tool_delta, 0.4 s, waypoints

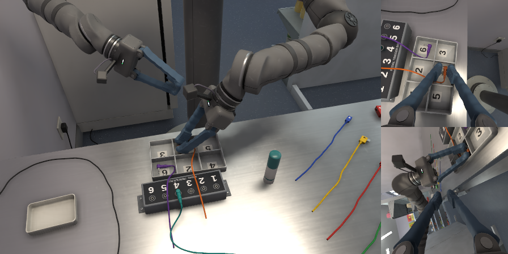R -47 511 635, 85 38 -36, -36 92 13, 14. L -32 610 525, -58 81 -9, -15 1 99, 13. Camera 632, -2 72 69, 100 2 0

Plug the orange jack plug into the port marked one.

R500500500 L498501502500500500487
